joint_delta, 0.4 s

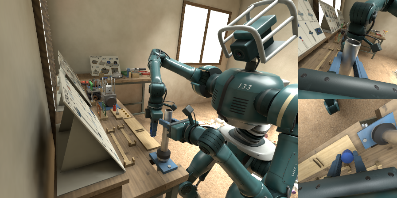R joints 116 33 -122 111 -75 67 -97, 413 -128 91, 0 -1 -100, 23 97 0, 31. L joints 23 14 -19 119 -101 67 -35, 415 -26 198, 17 -98 -14, -99 -17 0, 30. Torso joints 308. Base. Camera 722 462 488, -40 -86 -33, -91 40 7

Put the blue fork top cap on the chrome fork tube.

R562503568474584596316495 L502500500501499501503471 T499 B500500500
